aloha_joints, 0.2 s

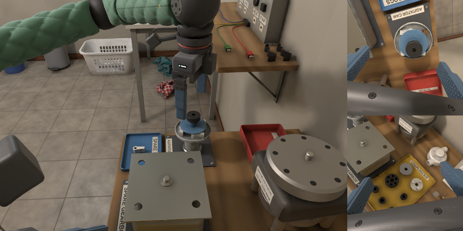R joints 52 30 -13 131 66 -106 173, 663 -169 253, 58 51 -64, 80 -49 34, 110. L joints 97 47 -79 106 -80 102 -145, 741 205 175, 0 -3 -100, 44 90 -3, 110. Torso joints 466. Camera 701 -277 502, 0 79 -61, 100 -1 -2
[1.695, 0.823, -1.387, 1.851, -1.398, 1.780, -2.535, 1.00, 0.915, 0.521, -0.229, 2.294, 1.145, -1.856, 3.023, 1.00, 0.466]

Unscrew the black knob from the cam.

[1.718, 0.822, -1.417, 1.849, -1.400, 1.778, -2.566, 1.00, 0.915, 0.521, -0.229, 2.294, 1.145, -1.856, 3.023, 1.00, 0.466]
